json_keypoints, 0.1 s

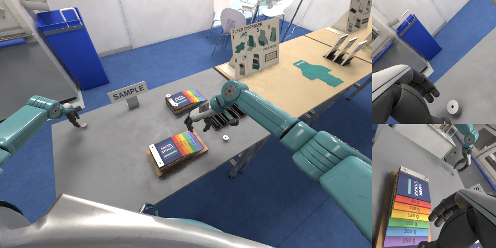R 479 45 118, 0 0 -100, -13 99 0, 39, tips 15 20 124, 21 74 126, 4 74 125. L 443 631 58, 0 0 -100, -73 -68 0, 40, tips 16 -19 124, 21 -74 125, 4 -74 125. Base. Camera 104 16 637, 60 13 -79, 21 -98 0
{"right": {"points": [478.9, 45.1, 237.5, 482.4, 15.9, 117.5, 474.9, 74.6, 117.6], "thumb": [14.7, 19.8, 124.0], "index": [21.2, 73.9, 125.7], "middle": [4.0, 73.9, 125.5]}, "left": {"points": [443.9, 630.7, 178.0, 421.3, 610.2, 58.1, 465.4, 651.4, 58.0], "thumb": [15.5, -19.0, 124.4], "index": [21.2, -74.5, 125.5], "middle": [4.4, -74.1, 125.2]}, "base": [0.0, 0.0, 0.000]}

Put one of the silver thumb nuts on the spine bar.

{"right": {"points": [479.2, 45.2, 237.4, 482.7, 15.8, 117.3, 475.2, 74.9, 117.4], "thumb": [14.6, 19.7, 124.0], "middle": [4.1, 74.7, 125.8]}, "left": {"points": [449.4, 628.7, 172.0, 427.1, 608.7, 52.1, 470.7, 649.3, 52.0], "thumb": [15.5, -19.2, 124.3], "index": [21.2, -74.4, 125.5], "middle": [4.3, -74.7, 125.3]}, "base": [0.1, -0.1, 0.000]}
